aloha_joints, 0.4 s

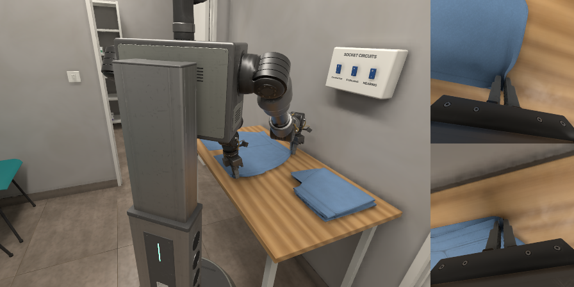R joints 43 9 6 46 5 -85 35, 660 -399 816, 6 -7 -100, -77 -64 0, 7. L joints 61 -18 -110 92 -71 -40 147, 290 -142 817, 17 -20 -97, -76 -64 0, 8. Torso joints 825. Base. Camera -616 -315 1397, 87 27 -41, 31 -95 3
[1.072, -0.322, -1.920, 1.598, -1.245, -0.703, 2.574, 0.08, 0.748, 0.156, 0.097, 0.797, 0.091, -1.488, 0.610, 0.07, 0.825, 0.000, 0.000, 0.000]

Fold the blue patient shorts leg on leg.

[1.071, -0.312, -1.923, 1.598, -1.236, -0.705, 2.563, 0.07, 0.757, 0.154, 0.093, 0.774, 0.092, -1.474, 0.612, 0.07, 0.824, 0.000, 0.000, 0.000]
